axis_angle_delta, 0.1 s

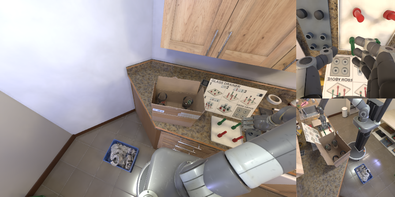R 525 -444 1065, 18 -2 -98, 4 100 -1, 39, tips 0 -32 176, 30 30 178, 0 30 178, -30 30 178. Base. Camera 11 178 1848, 57 17 -81, 29 -96 0

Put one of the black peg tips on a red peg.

position: -4.1 -3.2 0.0; rotation: 0.12 0.99 0.00 3.8; gripper: 4.0; thumb: 0.0 -0.1 0.0; index: 0.0 0.0 0.0; middle: 0.0 0.0 0.0; ring: 0.0 0.0 0.0
base: 0.0 0.0 0.0
